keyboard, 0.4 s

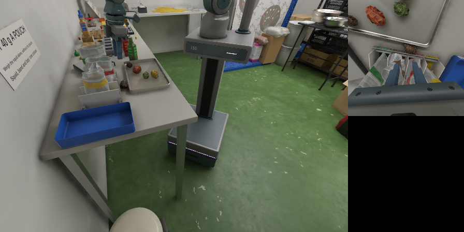R -246 259 703, -13 99 -5, 58 4 -81, 30. Base. Camera 1236, 0 66 75, 100 0 0

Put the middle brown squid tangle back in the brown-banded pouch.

> d6 f53 s10 k2 e17 l1 z42
